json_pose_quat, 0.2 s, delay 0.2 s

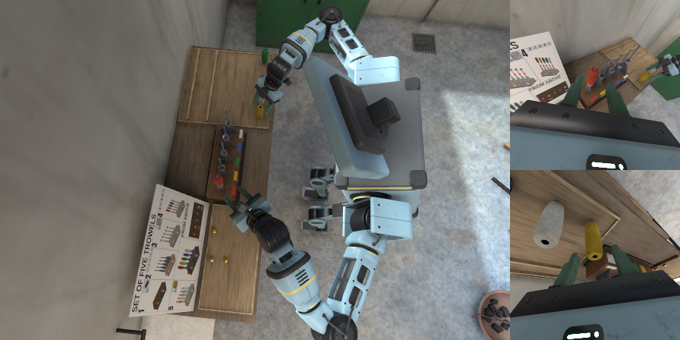R 447 -241 110, 29 31 -91, -72 69 0, 60. L 493 215 343, 60 -60 -53, -70 -71 1, 42. Base. Camera 425 428 1282, 1 -31 -95, -99 -11 2
{"right": {"position": [0.447, -0.241, 0.110], "rotation": [0.197, -0.382, 0.899, 0.086], "gripper": 0.060}, "left": {"position": [0.493, 0.215, 0.343], "rotation": [0.187, 0.809, -0.332, 0.448], "gripper": 0.042}, "base": [0.000, 0.000, 0.000]}

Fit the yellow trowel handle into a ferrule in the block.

{"right": {"position": [0.451, -0.238, 0.076], "rotation": [0.198, -0.382, 0.899, 0.086]}}
